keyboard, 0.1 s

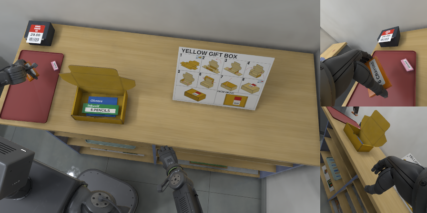R 19 1165 204, -8 98 19, -37 -21 91, 44, tips 12 11 104, 17 67 106, 3 68 106, -11 68 102, -24 69 91. L -625 1178 635, 13 98 17, 65 5 -76, 81, tips 12 13 102, 18 -91 103, 3 -92 105, -11 -92 101, -23 -85 87. Base. Camera 1303, 0 93 35, 100 0 0

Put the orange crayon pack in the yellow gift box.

L> d12 r2 s20 i1 e3 x3
